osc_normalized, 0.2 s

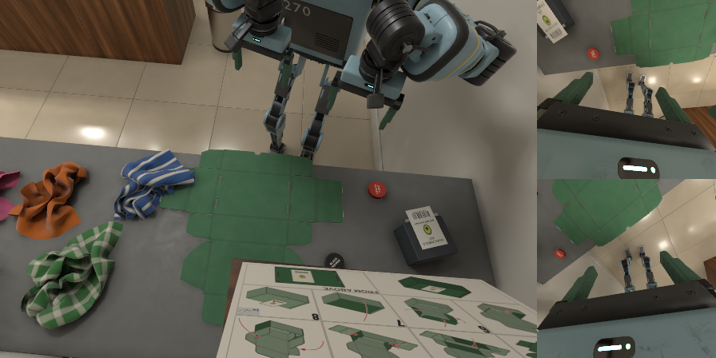R 495 13 362, 0 0 -100, 0 -100 0, 110. L 508 253 361, 1 0 -100, 0 -100 0, 110. Base. Camera 984 246 896, -41 -17 -90, -43 90 3

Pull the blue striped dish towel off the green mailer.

[0.000, 0.000, 0.000, 0.000, 0.000, 0.000, -1.00, 0.000, 0.000, 0.000, -0.007, 0.011, -0.001, -1.00, 0.153, -0.082, 0.076]
